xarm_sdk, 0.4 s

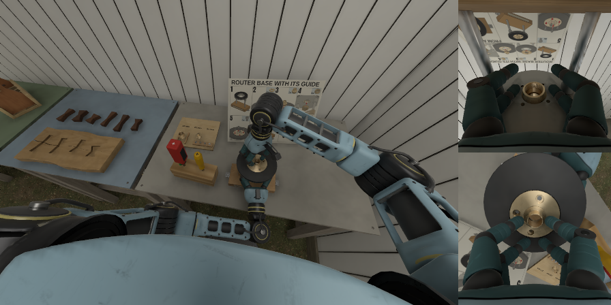R 427 -28 168, 0 0 -100, -66 75 0, 29, tips 19 -23 130, 19 23 131, -19 14 128, -19 -14 129. L 408 -41 110, 99 13 10, -13 99 1, 46, tips 18 31 131, 19 -31 131, -19 -32 131, -19 31 131. Base. Head 10 57. Camera 122 11 651, 53 10 -84, 17 -98 0
right.set_servo_cartesian([426.5, -28.4, 167.7, -180.0, 0.0, -138.5])
right.set_gripper_position(219)
right.move_thumb(19.1, -22.5, 130.4)
right.move_index(18.6, 22.5, 130.9)
right.move_middle(-18.6, 13.8, 128.5)
right.move_ring(-18.6, -14.5, 129.0)
left.set_servo_cartesian([407.8, -40.5, 110.4, 3.1, 84.0, 10.7])
left.set_gripper_position(350)
left.move_thumb(18.2, 31.4, 131.4)
left.move_index(18.6, -30.9, 131.0)
left.move_middle(-18.6, -31.8, 131.2)
left.move_ring(-18.6, 31.1, 131.4)
base.move(0.0, 0.0, 0.0)
head.move(10.1, 57.1)

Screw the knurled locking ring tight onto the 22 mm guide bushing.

right.set_servo_cartesian([424.8, -27.3, 168.7, -180.0, 0.0, -131.7])
right.set_gripper_position(235)
right.move_thumb(19.1, -23.0, 131.3)
right.move_index(18.6, 23.7, 130.8)
right.move_middle(-18.6, 22.2, 131.1)
right.move_ring(-18.6, -22.7, 130.8)
left.set_servo_cartesian([408.7, -40.2, 110.8, 3.4, 84.0, 7.3])
left.set_gripper_position(352)
left.move_thumb(18.2, 31.6, 131.5)
left.move_index(18.6, -31.6, 131.2)
left.move_middle(-18.6, -31.7, 131.5)
left.move_ring(-18.6, 30.8, 131.4)
head.move(10.0, 57.0)
